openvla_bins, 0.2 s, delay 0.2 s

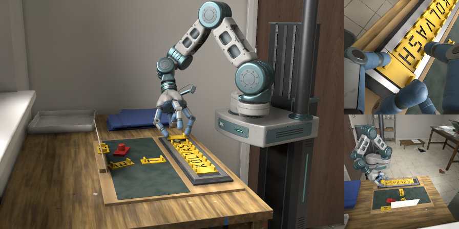R 14 63 1343, 15 90 -40, -97 5 -24, 53, tips 0 -38 157, 62 0 158, 0 35 158, 24 0 98. Camera 425, 1 -97 -24

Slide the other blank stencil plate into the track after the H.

128 130 128 128 128 128 61 128 128 128 128 128 128 128 128 128 128 128 128
